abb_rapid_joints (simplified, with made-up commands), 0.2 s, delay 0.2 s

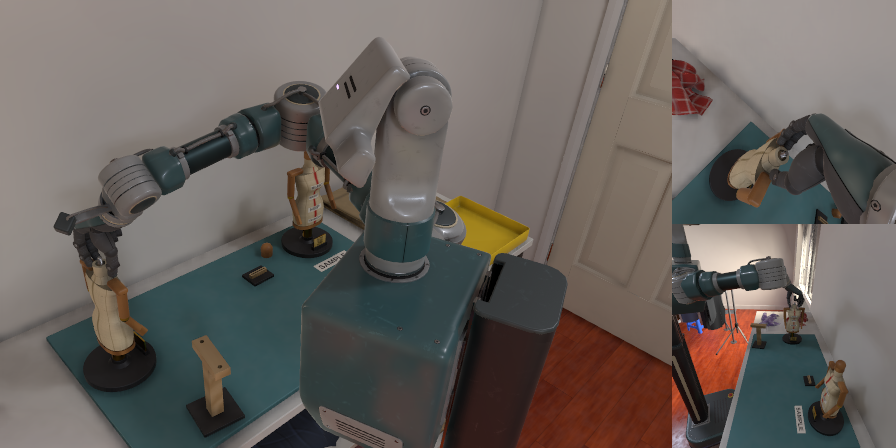R joints 104 32 -103 103 62 -79 87, 594 -53 262, 1 -3 -100, 98 -20 2, 37, tips 15 21 124, 24 73 125, 7 73 126, -10 42 59, -22 40 53. Torso joints 728. Base. Camera -102 528 891, 34 -77 -54, -90 -43 5
MoveAbsJ [104.5,31.8,-103.4,103.1,62.1,-79.3,86.8], v10, fine, tool0;
g_MoveTo 37.1;
Set_thumb [14.7,20.8,124.5];
Set_index [24.0,72.9,125.4];
Set_middle [7.1,72.8,125.6];
Set_ring [-10.0,41.8,58.6];
Set_little [-22.0,40.5,53.5];
Set_torso [727.6];
Set_base [0.0,0.0,0.0];

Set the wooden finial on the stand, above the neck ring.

MoveAbsJ [104.9,31.8,-103.0,102.9,62.6,-79.6,86.3], v20, fine, tool0;
g_MoveTo 39.3;
Set_thumb [14.9,19.6,124.4];
Set_index [24.0,73.9,125.4];
Set_middle [6.1,74.4,125.6];
Set_ring [-9.9,41.1,64.0];
Set_little [-21.3,39.5,58.6];
Set_base [-0.2,0.1,0.0];
